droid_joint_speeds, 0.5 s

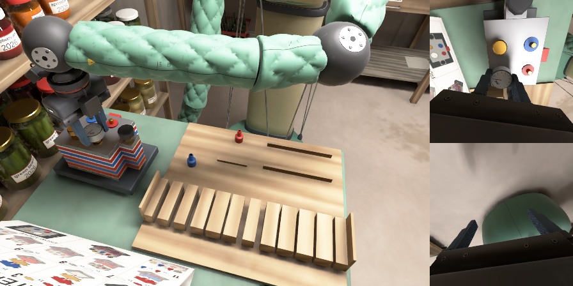R joints 23 -4 126 29 105 47 8, 267 -297 198, -36 34 -87, -87 -46 18, 110. L joints 66 -2 -71 70 60 -98 144, 811 -252 996, 0 0 -100, -98 20 0, 41. Torso joints 816. Base. Camera 1115 158 1441, -62 -25 -74, -37 93 -1

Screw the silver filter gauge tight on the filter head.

[0.01, -0.01, 0.00, 0.02, 0.00, 0.00, -0.01, 0.00, 0.13, 0.03, -0.20, -0.01, 0.20, 0.12, -1.97, 0.69, -0.001, 0.000, 0.000, 0.000]
